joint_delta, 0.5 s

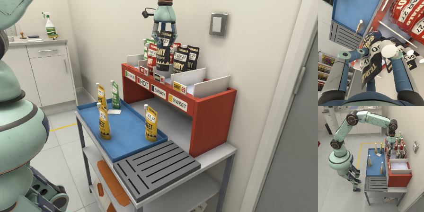R joints 7 32 69 1 73 -6, 580 -68 431, -1 0 -100, 100 -1 -1, 18, tips 0 -16 146, 14 8 146, -16 9 146. Torso joints 306. Base. Camera 57 -773 571, 52 73 -44, 82 -58 2

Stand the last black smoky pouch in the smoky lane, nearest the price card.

R493600411498483504485t500508496i491494495m509495495 B500500500
